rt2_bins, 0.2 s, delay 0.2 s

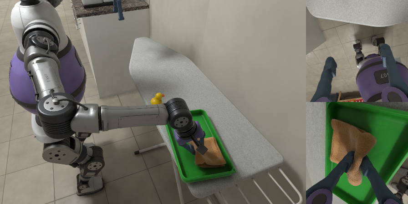R 483 -679 927, 40 -8 -91, -90 18 -40, 9. L 421 100 1132, 0 0 -100, 0 -100 0, 100. Camera 176 -1045 1563, 26 69 -68, 93 -36 0

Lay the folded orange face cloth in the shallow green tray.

0 126 129 127 130 130 128 242 128 128 128 128 128 128 0
